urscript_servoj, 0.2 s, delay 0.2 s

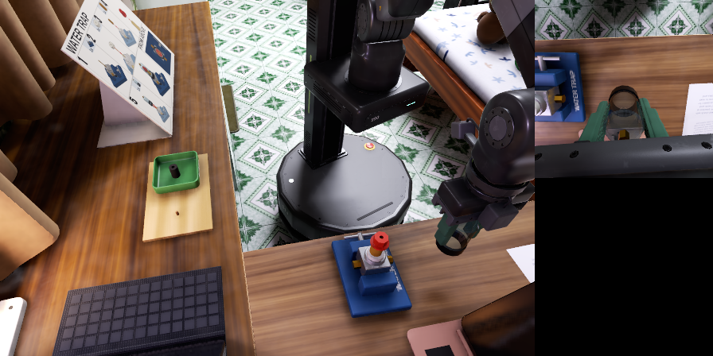R joints 21 47 65 0 67 -7, 592 -277 848, 0 0 -100, 25 97 0, 40. Torso joints 347. Camera 730 -655 1335, -61 26 -75, 45 89 -6
servoj([0.3702, 0.8224, 1.1421, -0.0008, 1.1768, -0.1167])
rq_move(162)
set_torso([0.347])

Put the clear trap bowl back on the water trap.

servoj([0.3868, 0.7568, 1.0546, -0.0002, 1.3304, -0.9603])
rq_move(185)
